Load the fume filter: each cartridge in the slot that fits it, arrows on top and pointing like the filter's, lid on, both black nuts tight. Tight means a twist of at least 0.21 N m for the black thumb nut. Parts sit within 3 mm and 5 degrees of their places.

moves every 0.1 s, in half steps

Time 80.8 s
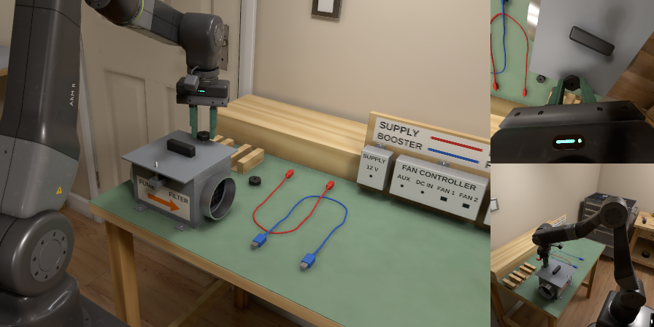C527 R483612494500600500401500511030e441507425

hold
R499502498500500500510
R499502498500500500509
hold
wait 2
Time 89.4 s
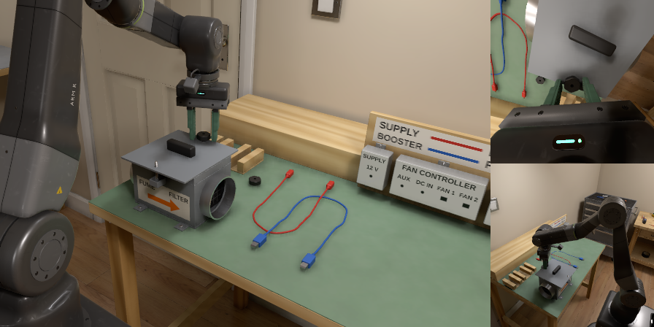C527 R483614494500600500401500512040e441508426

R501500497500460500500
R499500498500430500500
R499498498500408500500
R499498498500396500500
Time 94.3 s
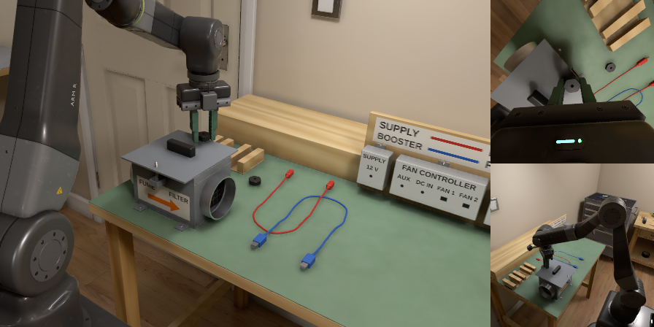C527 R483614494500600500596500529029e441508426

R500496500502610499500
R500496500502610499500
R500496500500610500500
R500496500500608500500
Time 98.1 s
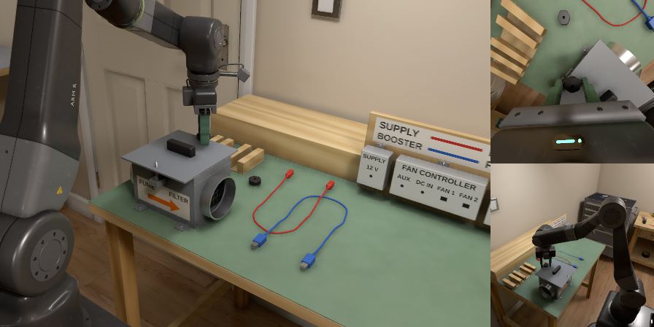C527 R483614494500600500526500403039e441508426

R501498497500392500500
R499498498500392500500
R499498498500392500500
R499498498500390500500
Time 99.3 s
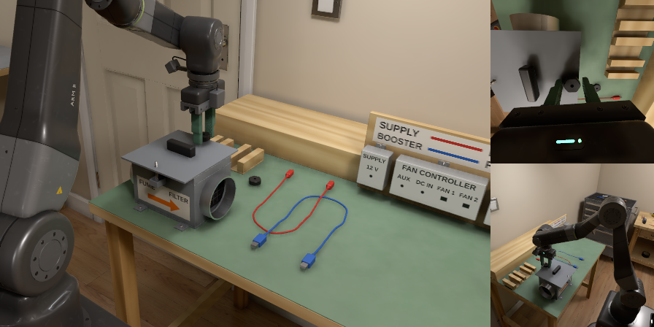C527 R483614494500600500538500593039e441507426

R501498497500390500500
R501498497500390500500
R499498498502394499500
R499500498502410499500
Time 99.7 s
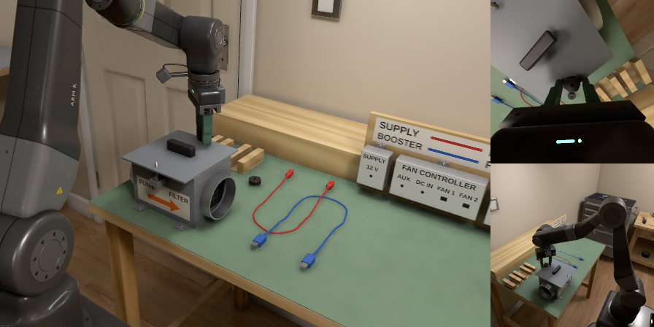C527 R483614494500600500459500591039e441508426

R499498498500432500500
R499498498500462500500
hold
R499498496500498500500
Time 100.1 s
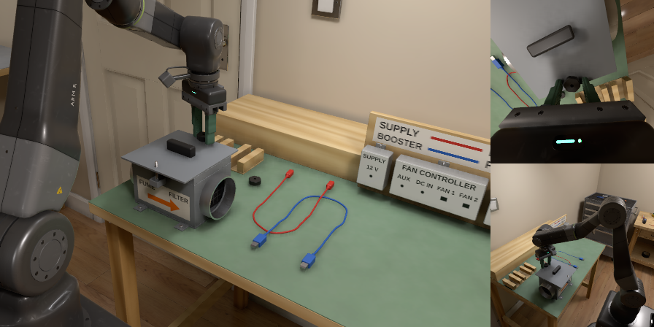C527 R483614494500600500438500578039e441508426

R501498497500500500461
hold
hold
hold
hold
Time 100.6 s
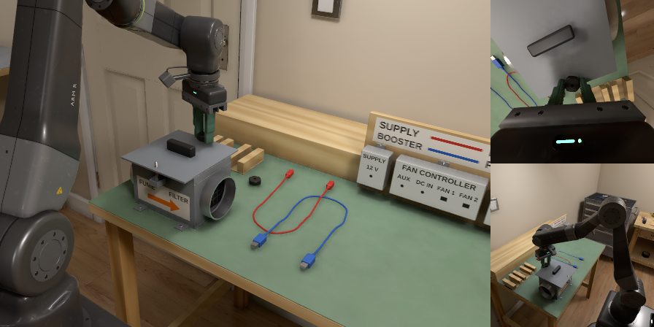C527 R483614494500600500438500578029e441508426

hold
R498498497500504500500
R498498497500528500500
R499498498500556500500
R499498498500582500500
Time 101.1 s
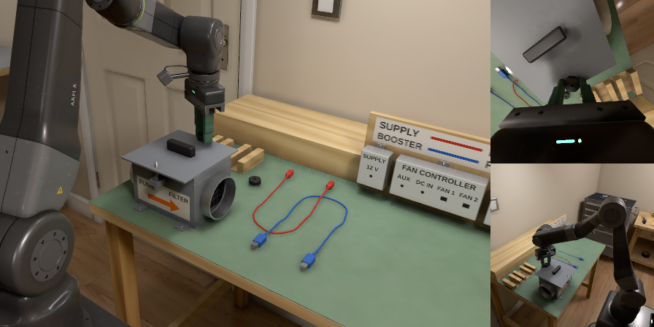C527 R483614494500600500456500590029e441508426

R499498498500600500500
R499498498500608500500
R499498498500608500500
R499498498500608500500
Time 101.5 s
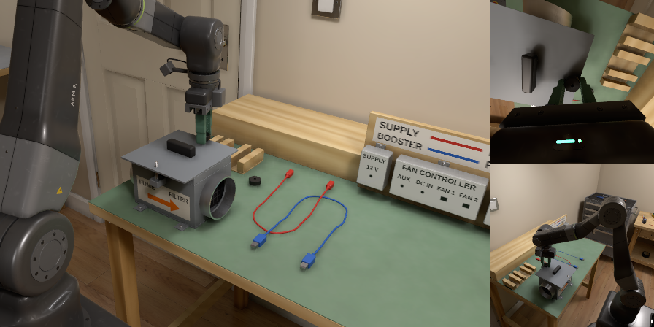C527 R483614494500600500533500594029e441507426

R499498498500610500500
R499498498500610500500
R499498498500608500500
R499498498500608500500
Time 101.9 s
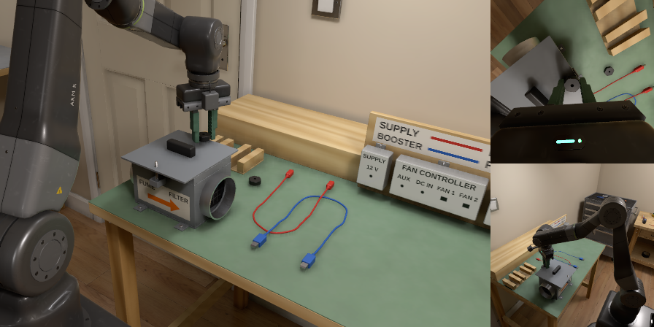C527 R483614494500600500592500539029e441507426

R500498500500610500500
R500498500501610502500
R500498500501610502500
R500498500500608500500
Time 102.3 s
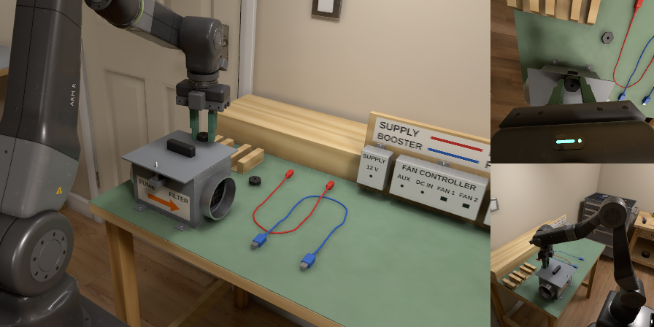C527 R483614494500600500591500458029e441507426

R500498500500608500500
R500498500501610502500
R502498499503610501500
R502498499502610499500
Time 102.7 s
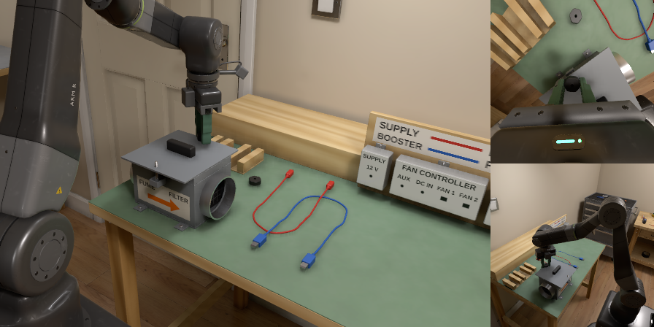C527 R483614494500600500530500405029e441508426

R502498499500610500500
R502498499500608500500
R502498499502608499500
R501498497502610499500
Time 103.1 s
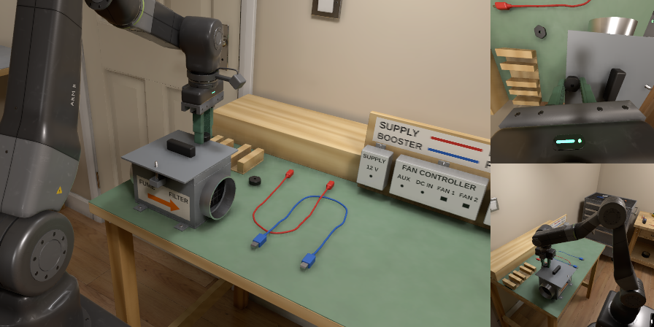C527 R483614494500600500449500414029e441508426

R501498497502610499500
R501498497500608500500
R501498497500606500500
R501498497502590499500
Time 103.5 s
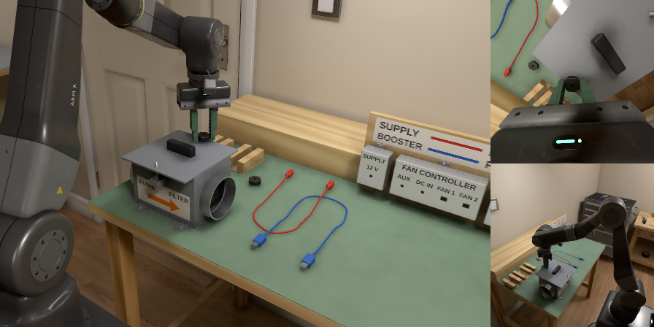C527 R483614494500600500402500479029e441508426

R501498497502570499500
R501498497500540500500
hold
hold
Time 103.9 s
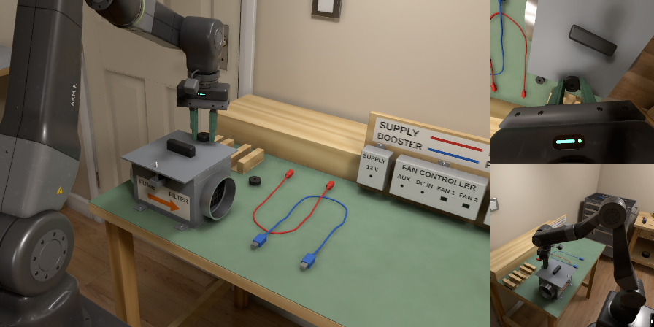C527 R483614494500600500401500512029e441508426

R501496497500500500512
hold
hold
hold
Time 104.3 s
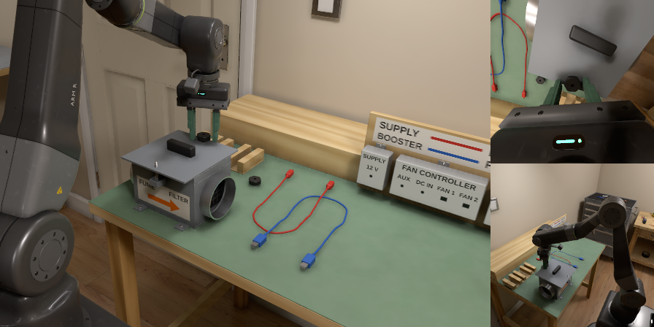C527 R483614494500600500401500512041e441508426

R499500498
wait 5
R499500498
hold
hold
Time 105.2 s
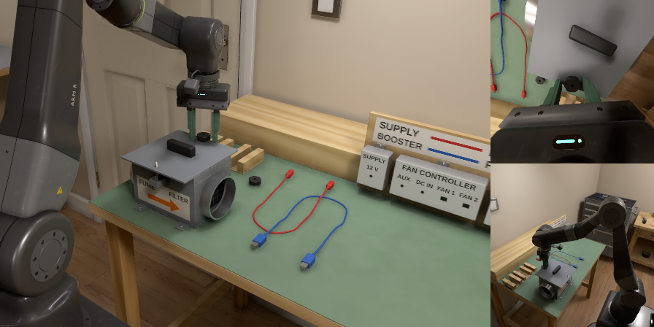C527 R483614494500600500401500512041e442508426

hold
R499494496502492499500
R499490496502484499500
R499482498500470500500
R500474500500454500500
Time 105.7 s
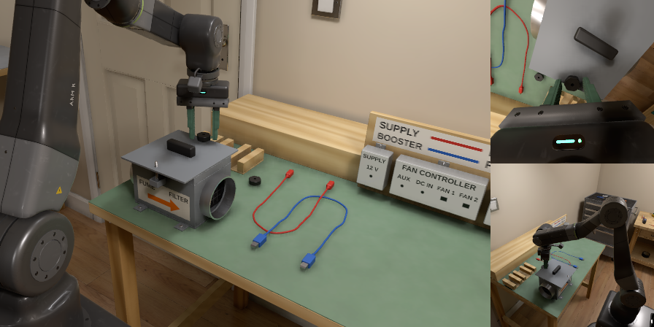C527 R483612494500600500400500499041e441507425

R499466498500440500500
R501460497500428500500
R507462500500422500500
R514470500500420500500
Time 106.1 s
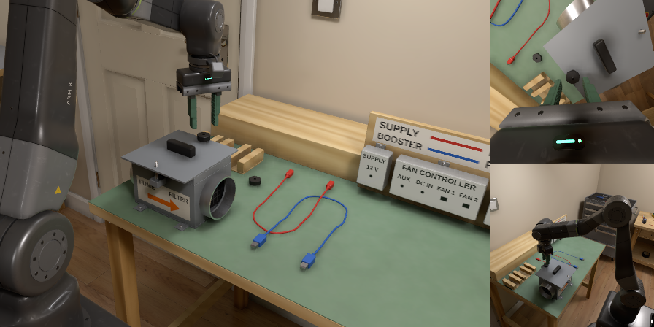C527 R484604494500600500414500449041e440506422

R524480504500418500500
R530488506500418500503
R542498509500418500500
R548504512500418500500
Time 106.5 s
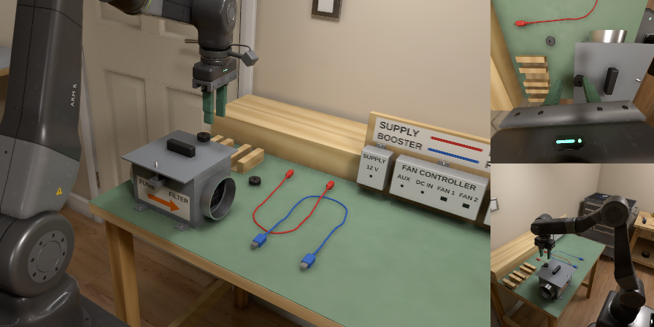C527 R491602496500600500460500408041e443507424

R550510510499418498500
R549512509501416497503
R544518509500416500500
R539524508500416500500
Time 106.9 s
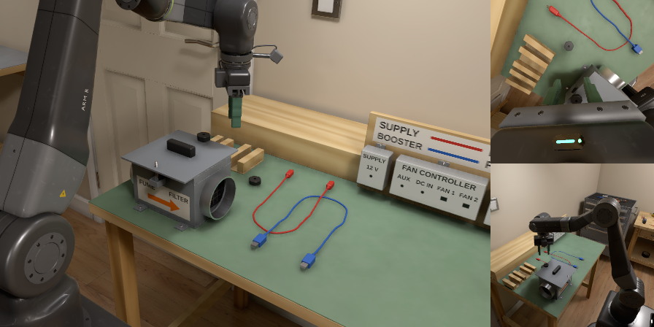C527 R501605498500600500523500403044e449511430

R533534507500416500500
R529540505502416499500
R524546504502416499500
R521548503500416500500
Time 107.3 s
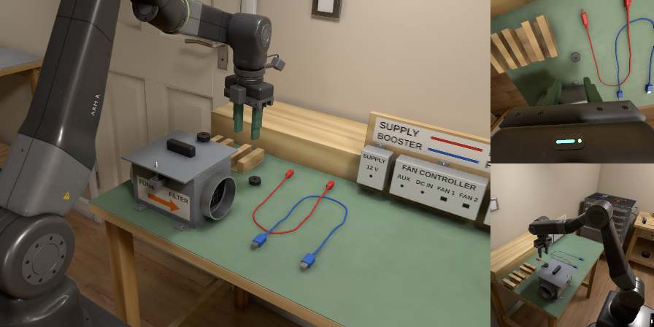C527 R508614500500600500577500436044e455515435

R519550504500418500500
R519550504502422499500
R516548502501432497500
R513546501499446498500
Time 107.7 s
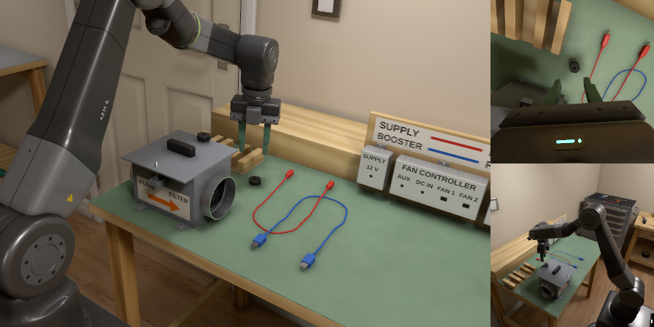C527 R513625501500600500599500489044e459520440

R510540501500462500500
R506534498500478500500
R502522499502490499500
R500514500
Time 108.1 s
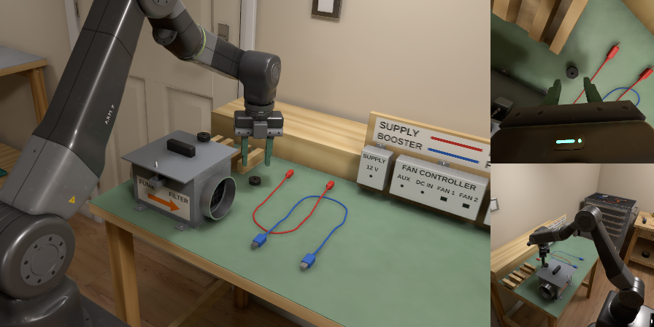C527 R514633501500600500600500509044e462524443

R499506498500500500500
hold
hold
R499502498
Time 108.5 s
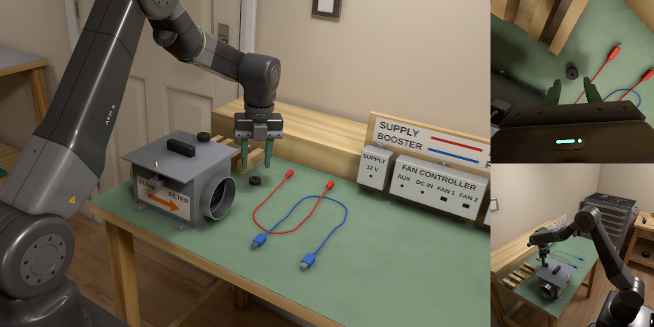C527 R514634501500600500600500509044e462524444

R499510498500498500500
R500522500500496500500
R498532501
R497536499500498500500
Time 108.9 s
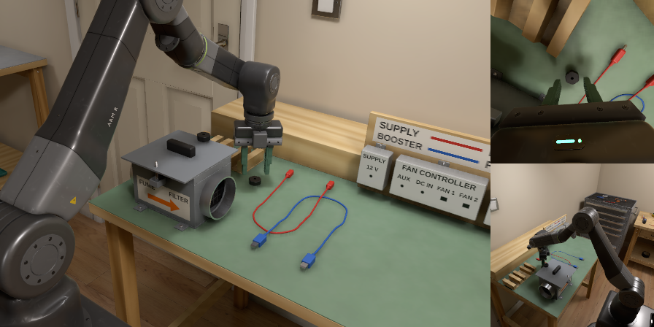C527 R514640501500600500599500511044e463526446

R499534498
R499524498
R499514498
R499506498
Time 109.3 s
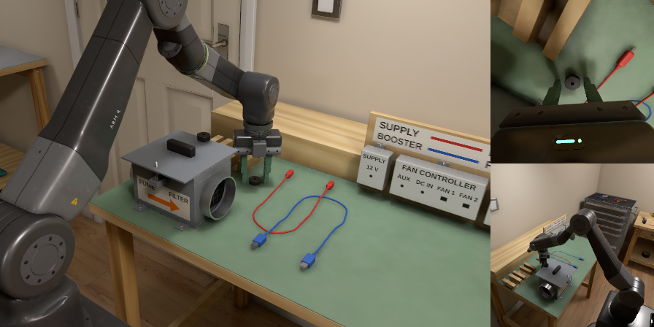C527 R514645501500600500599500511044e464528448

hold
hold
R500498500502500499460
R500498500502500499460
R499498498500500500460
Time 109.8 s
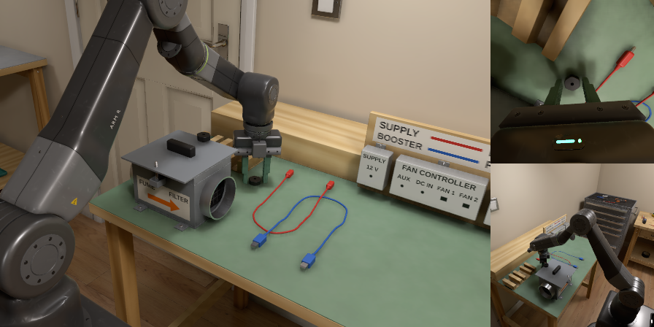C527 R514645501500600500599500511030e464528448

R499498498500500500461
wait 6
R499492498
R499482498500498500500
R497466495500490500500
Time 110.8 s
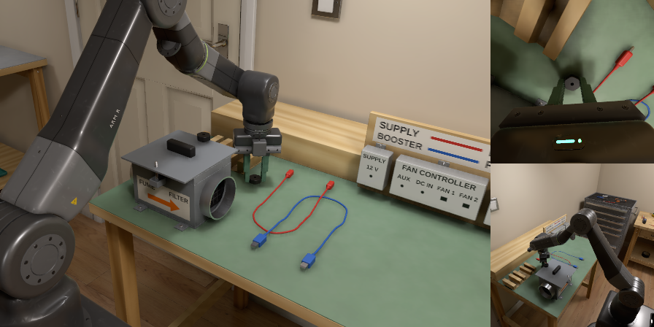C527 R514643501500600500599500512030e464528447

R493450493500480500500
R489430490500464500500
R484416487500448500500
R477404484500432500500
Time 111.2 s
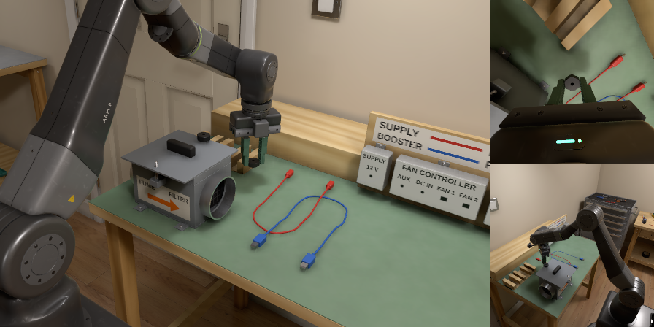C527 R512629499500600501593500538030e459521440

R472400480500420500500
R466408474497416499500
R459420467497414499500
R449438459500412500500
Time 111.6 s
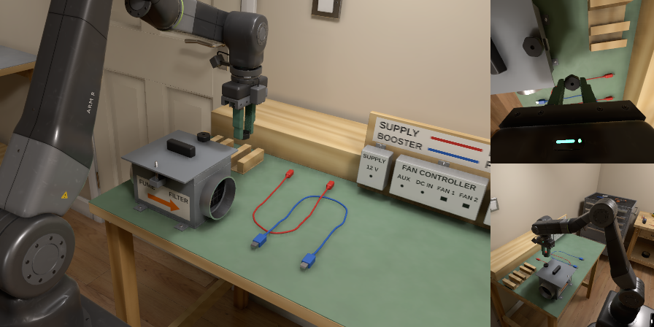C527 R505609494500600500552500585030e451511429

R439454451500412500500
R428474444500412500500
R419490438498412501500
R416496433498412501500
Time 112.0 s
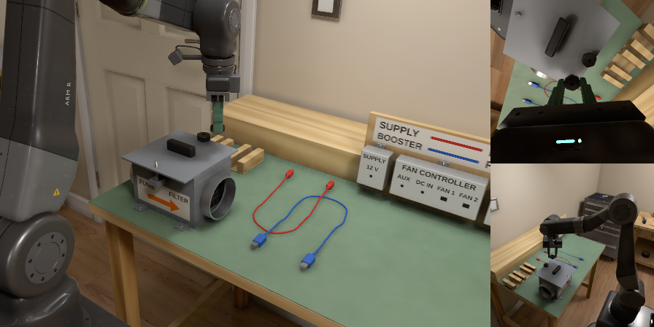C527 R489603482500600500487500599030e440503415

R416498433500414500500
R416500433500416500500
R420502435500418500500
R431508445498430501500
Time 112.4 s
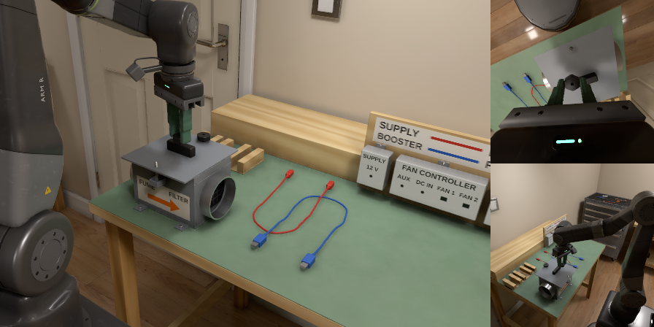C527 R471603468501600501430500571030e431498398

R446514457498444501500
R463518472499460503500
R479518483501476502500
R490514492500490500500
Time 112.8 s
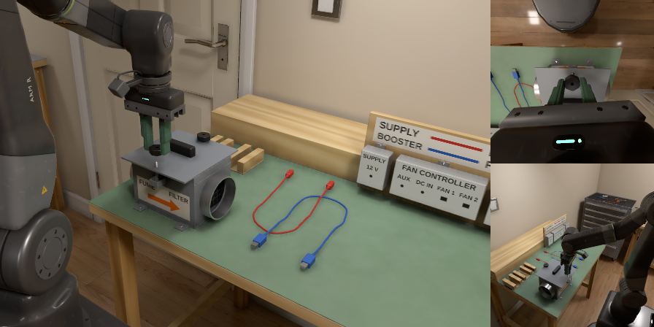C527 R462607461500600500411500545030e428497391

R496510498
R500506500
hold
hold
hold
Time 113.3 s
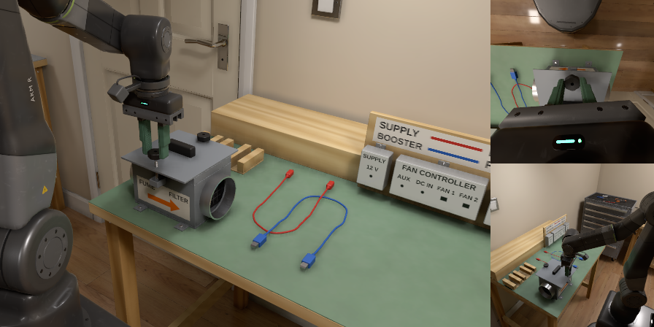C527 R461608461500600500410500544030e428497392

hold
hold
R500500500
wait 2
R502502499
R500504500
R500506500
R500508500
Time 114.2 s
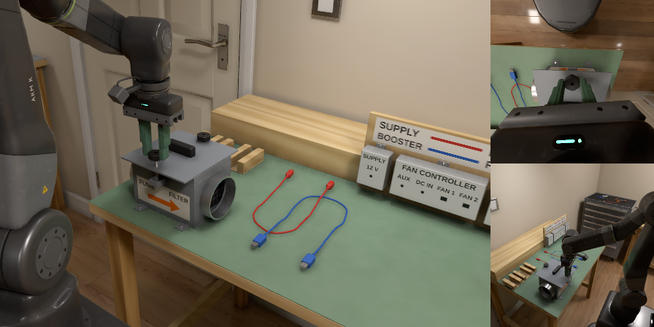C527 R461609461500600500410500544030e428497393

R500508500
R500510500
R500510500
R500510500
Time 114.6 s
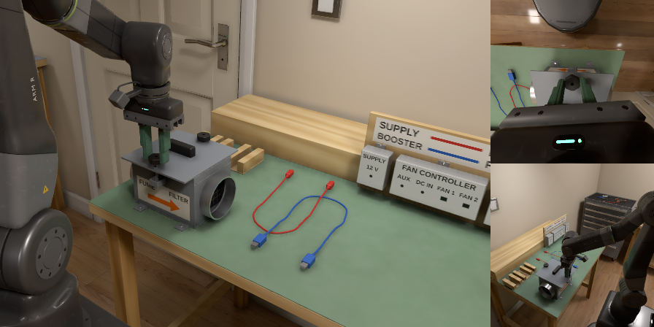C527 R461611462500600500410500544030e429498395

R500506500
R500504500
R500506500
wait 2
R500506500500528500500
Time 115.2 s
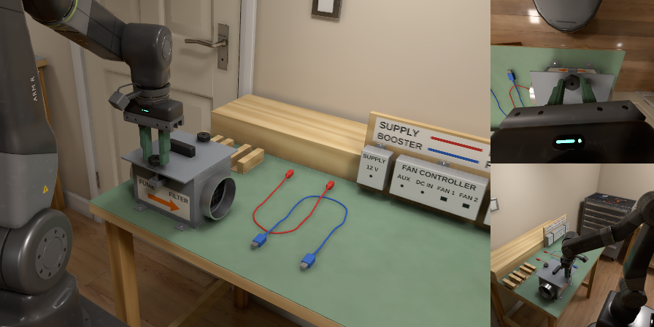C527 R461612461500600500410500544030e429498395

R500506500500558500500
R500506500501582502500
R500506500501600502500
R500506500500608500500
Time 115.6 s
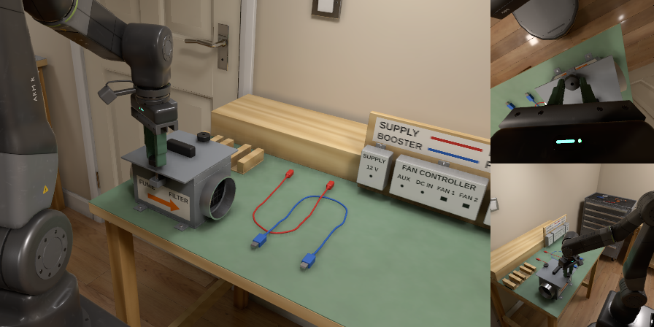C527 R462612461500600500449500586030e429498395

R500506500500608500500
R500506500500608500500
R500504500500610500500
R500504500501610502500
